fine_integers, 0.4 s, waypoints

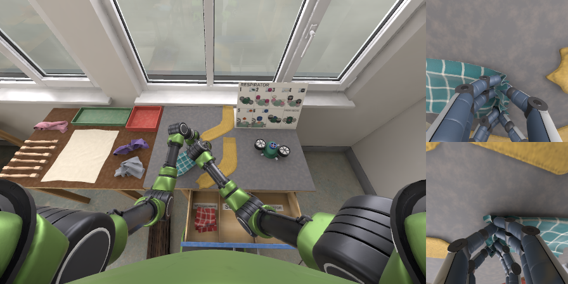R 525 73 784, 14 20 -97, -79 61 1, 0, tips 0 -9 145, 12 3 146, -12 3 147. L 574 120 777, -10 2 -100, 60 -80 -7, 0, tips 0 10 144, 12 -2 146, -12 -2 146. Base. Head 0 57. Camera 103 1 1601, 54 0 -84, 0 -100 0
52476,7302,78442,-12835,26289,1744,0,0,-852,14452,1151,325,14561,-1152,344,14666,57359,11989,77735,-29305,-9865,1333,0,0,1025,14442,1152,-228,14564,-1152,-217,14590,0,0,0,17,9992

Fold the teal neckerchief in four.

52490,7309,78427,-12837,26290,1746,0,0,278,13936,1151,-421,14230,-1152,-605,14199,57275,12007,77488,-29296,-9872,1393,0,0,-1400,13055,1152,1591,13542,-1151,1617,13499,-9,-14,-1,17,9988
